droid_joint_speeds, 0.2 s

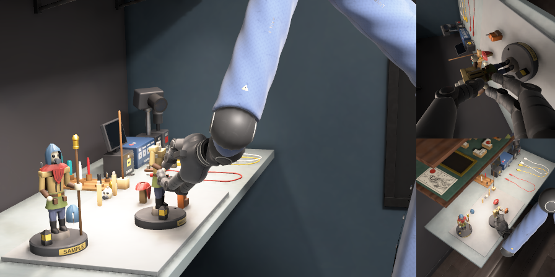R joints 139 -7 -140 128 -77 -26 78, 770 -95 156, 85 -36 -38, -22 42 -88, 7, tips 0 -13 177, 15 22 178, -15 10 174. Torso joints 499. Base. Camera -166 1153 548, 54 -82 -20, -84 -55 -2

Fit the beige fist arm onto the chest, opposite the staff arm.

[-0.05, -0.11, -0.08, 0.03, -0.11, -0.12, 0.20, 1.00, 0.000, 0.000, 0.000, 0.000, 0.000, 0.000, 0.000, 0.000, 0.000, 0.001, 0.000, -0.001, 0.00]
